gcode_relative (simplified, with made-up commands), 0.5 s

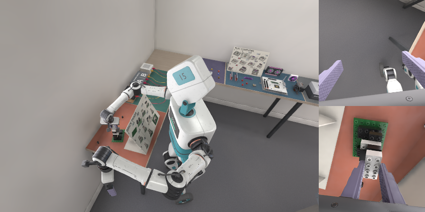R 546 -243 935, -6 -32 -95, 98 -20 0, 30. L 532 255 1148, 0 0 -100, 0 -100 0, 128. Base. Camera 400 601 2029, -17 -67 -73, -98 21 4

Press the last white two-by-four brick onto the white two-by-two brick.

T1 G91 G1 X-0.3 Y0.3 Z-5.1 A0.0 B0.0 C0.0 S20.3
